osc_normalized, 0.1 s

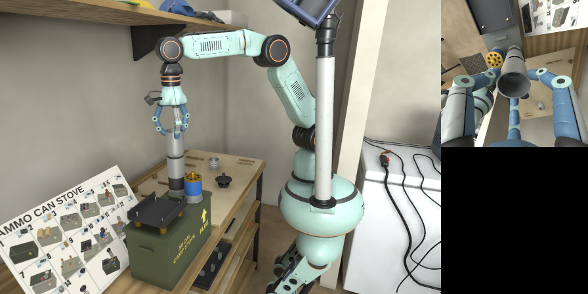R 395 363 404, 0 0 -100, 71 -70 0, 52, tips 0 -35 147, 27 16 146, -31 18 147. Base. Camera -66 1107 659, 35 -87 -34, -93 -37 0

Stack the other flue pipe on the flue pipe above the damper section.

[0.000, -0.002, -0.014, 0.000, 0.000, 0.000, 0.47, 0.000, 0.000, 0.000, 0.000, 0.000, 0.000, 0.000, 0.000, 0.000, 0.000, 0.000, 0.000]
